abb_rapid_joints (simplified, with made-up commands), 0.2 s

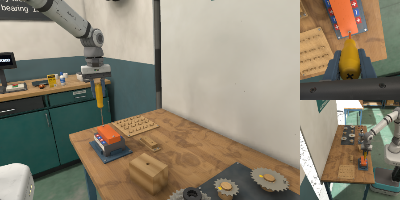R joints -42 19 102 1 58 134, 432 345 234, 0 3 -100, -100 4 0, 27. Torso joints 494. Camera 319 -433 446, 39 87 -31, 91 -42 -3
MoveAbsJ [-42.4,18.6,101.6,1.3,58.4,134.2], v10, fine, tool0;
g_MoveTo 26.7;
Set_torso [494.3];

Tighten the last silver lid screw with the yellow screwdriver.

MoveAbsJ [-42.1,18.7,101.4,1.8,58.8,103.2], v10, fine, tool0;
g_MoveTo 0.2;
